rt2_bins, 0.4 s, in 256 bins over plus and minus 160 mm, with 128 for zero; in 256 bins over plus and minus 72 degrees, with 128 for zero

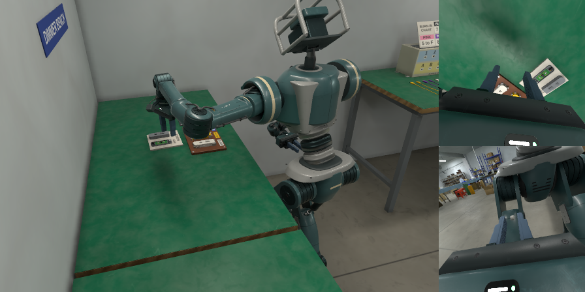R 146 -114 710, -100 0 -10, 0 100 -1, 24. L 250 518 942, 0 0 -100, 96 27 0, 50. Base. Camera -903 913 1560, 76 -41 -50, -49 -87 -2

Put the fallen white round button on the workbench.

0 123 127 128 128 128 128 199 128 128 128 128 128 128 138 128 128 128
